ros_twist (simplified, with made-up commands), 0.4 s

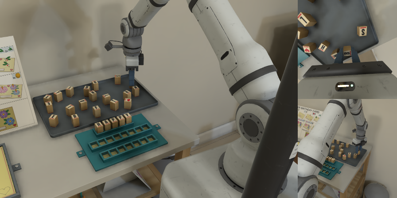R 666 65 46, -1 0 -100, 93 -37 -1, 23. Base. Camera -284 480 670, 73 -38 -57, -43 -90 5

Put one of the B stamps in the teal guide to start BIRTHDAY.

twist: {linear: {x: -0.037, y: 0.031, z: 0.089}, angular: {x: 0.00, y: 0.00, z: -1.04}}
gripper: {position: 0.014}
cmd_vel: {linear: {x: 0.000, y: 0.000}, angular: {z: 0.000}}
